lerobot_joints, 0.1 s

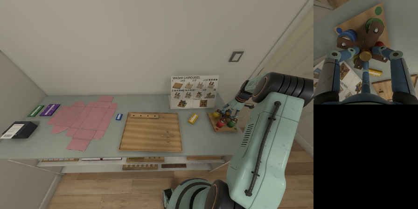R joints 41 50 74 4 53 -164, 459 -409 127, 0 0 -100, -51 86 0, 37, tips 0 -26 146, 23 14 146, -23 13 146. Torso joints 315. Base. Head -8 48. Camera 47 200 766, 67 -9 -74, -13 -99 0
{"j1.pos": 41.3, "j2.pos": 50.0, "j3.pos": 73.5, "j4.pos": 3.9, "j5.pos": 53.1, "j6.pos": -164.2, "grip.pos": 26, "thumb_x.pos": 0.0, "thumb_y.pos": -26.2, "thumb_z.pos": 146.3, "index_x.pos": 23.0, "index_y.pos": 13.5, "index_z.pos": 146.1, "middle_x.pos": -23.0, "middle_y.pos": 13.3, "middle_z.pos": 146.4, "t1.pos": 315.1, "forward.pos": 0.0, "left.pos": 0.0, "turn_left.pos": 0.0, "pan.pos": -7.6, "tilt.pos": 47.6}

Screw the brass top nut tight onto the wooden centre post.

{"j1.pos": 41.3, "j2.pos": 49.9, "j3.pos": 73.6, "j4.pos": 3.9, "j5.pos": 53.1, "j6.pos": -162.0, "grip.pos": 20, "thumb_x.pos": 0.0, "thumb_y.pos": -22.4, "thumb_z.pos": 146.3, "index_x.pos": 20.0, "index_y.pos": 11.5, "index_z.pos": 146.1, "middle_x.pos": -19.0, "middle_y.pos": 11.3, "middle_z.pos": 146.4, "t1.pos": 315.1, "forward.pos": 0.1, "left.pos": 0.0, "turn_left.pos": 0.0, "pan.pos": -7.5, "tilt.pos": 47.6}
